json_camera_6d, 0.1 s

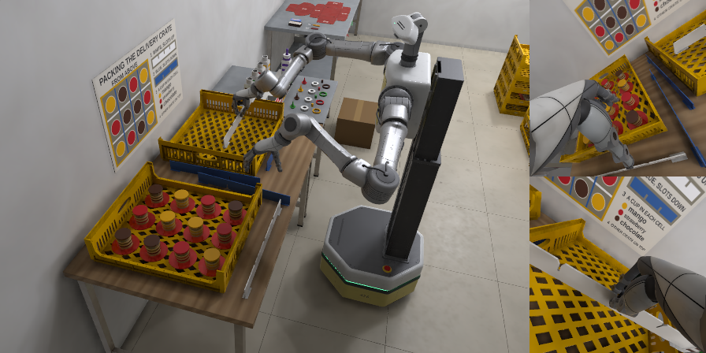R -121 -304 2112, -12 76 64, -95 -28 15, 0, tips 17 43 134, 26 56 136, 6 58 135, -11 46 60. L -3 -38 1634, -2 78 63, 99 9 -7, 104, tips 9 10 133, 25 -112 135, 6 -113 135, -11 -113 131. Base. Camera 2032, 2 -78 -63
{"right": {"position": [-0.121, -0.304, 2.112], "rotation": [-0.294, 0.587, -0.754, -0.948, -0.280, 0.151], "gripper": 0.000, "thumb": [0.017, 0.043, 0.134], "index": [0.026, 0.056, 0.136], "middle": [0.006, 0.058, 0.135], "ring": [-0.011, 0.046, 0.060]}, "left": {"position": [-0.003, -0.038, 1.634], "rotation": [0.113, -0.622, 0.775, 0.993, 0.090, -0.073], "gripper": 0.104, "thumb": [0.009, 0.010, 0.133], "index": [0.025, -0.112, 0.135], "middle": [0.006, -0.113, 0.135], "ring": [-0.011, -0.113, 0.131]}, "base": [0.000, 0.000, 0.000]}

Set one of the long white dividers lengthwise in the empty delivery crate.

{"right": {"position": [-0.124, -0.284, 2.126], "rotation": [-0.305, 0.581, -0.754, -0.941, -0.303, 0.148], "gripper": 0.000, "thumb": [0.017, 0.059, 0.128], "index": [0.023, 0.047, 0.132], "middle": [0.006, 0.052, 0.132], "ring": [-0.011, 0.045, 0.061]}, "left": {"position": [-0.003, -0.038, 1.634], "rotation": [0.113, -0.622, 0.775, 0.993, 0.090, -0.073], "gripper": 0.104, "thumb": [0.009, 0.010, 0.133], "index": [0.025, -0.112, 0.135], "middle": [0.006, -0.113, 0.135], "ring": [-0.011, -0.113, 0.131]}, "base": [0.000, 0.000, 0.000]}
